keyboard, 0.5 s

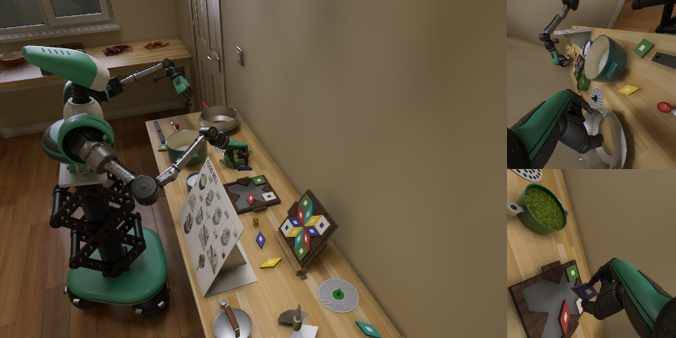R -63 935 1312, 34 89 -30, 68 -1 74, 18, tips 15 24 124, 15 68 125, 6 45 63, -10 43 56, -22 42 51. L -361 897 1858, 44 89 12, -26 0 97, 28, tips 15 -17 124, 15 -77 125, 6 -44 74, -10 -40 66, -21 -39 60. Base. Camera 1073, -1 59 81, 100 2 0

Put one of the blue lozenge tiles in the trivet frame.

R> d5 f59 e18 x15 L> x1
